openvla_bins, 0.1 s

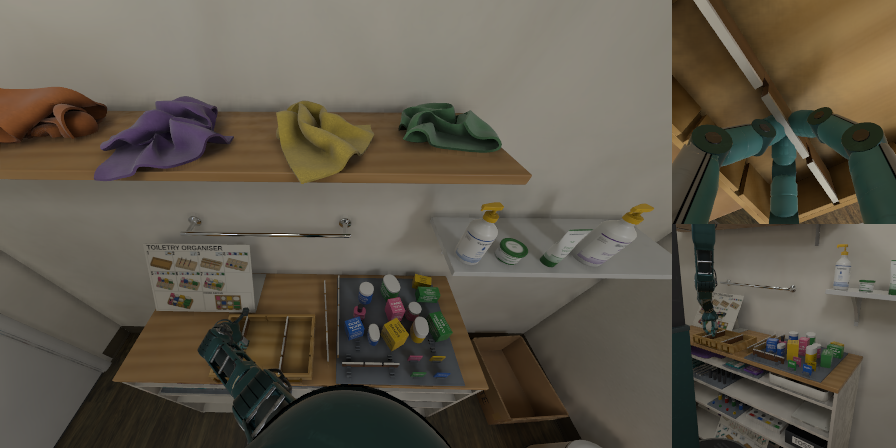R -357 447 831, 3 71 70, 50 60 -63, 0, tips 0 -6 152, 11 6 153, -6 3 151. Base. Head 8 44. Camera 943, 0 -72 -69

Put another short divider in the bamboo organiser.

128 128 128 128 128 128 33 128 128 128 128 128 128 128 128 128 128 128 128 128 128
